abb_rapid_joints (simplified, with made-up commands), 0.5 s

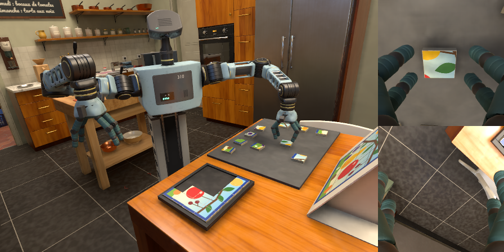R joints 125 68 -109 98 -75 102 144, 451 -361 261, 0 0 -100, 43 91 0, 112, tips 19 -66 131, 19 66 131, -19 66 131, -19 -66 131. L joints 110 86 -121 107 -92 78 -127, 409 428 64, 1 -1 -100, -85 -53 -1, 59, tips 19 38 131, 19 -37 131, -19 -37 131, -19 37 131. Torso joints 638. Base. Camera 1146 -302 526, -88 31 -36, 36 93 -9
T_ROB_R: MoveAbsJ [125.0,68.4,-108.6,97.9,-75.4,102.4,144.2], v10, fine, tool0;
T_ROB_R: g_MoveTo 111.7;
T_ROB_R: Set_thumb [18.6,-65.9,131.1];
T_ROB_R: Set_index [18.6,65.7,131.2];
T_ROB_R: Set_middle [-18.6,65.7,131.2];
T_ROB_R: Set_ring [-18.6,-65.7,131.2];
T_ROB_L: MoveAbsJ [109.9,86.0,-121.3,106.9,-92.0,77.7,-127.3], v10, fine, tool0;
T_ROB_L: g_MoveTo 59.0;
T_ROB_L: Set_thumb [18.6,38.0,131.0];
T_ROB_L: Set_index [18.6,-37.2,131.1];
T_ROB_L: Set_middle [-18.6,-37.2,131.2];
T_ROB_L: Set_ring [-18.6,37.2,131.1];
Set_torso [637.7];
Set_base [0.0,0.0,0.0];

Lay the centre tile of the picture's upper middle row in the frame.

T_ROB_L: MoveAbsJ [109.3,87.9,-121.0,105.7,-92.7,78.5,-129.5], v40, fine, tool0;
T_ROB_L: g_MoveTo 59.2;
T_ROB_L: Set_thumb [18.6,38.2,131.0];
T_ROB_L: Set_index [18.6,-37.3,131.1];
T_ROB_L: Set_middle [-18.6,-37.3,131.2];
T_ROB_L: Set_ring [-18.6,37.4,131.1];
Set_base [0.1,0.0,0.0];
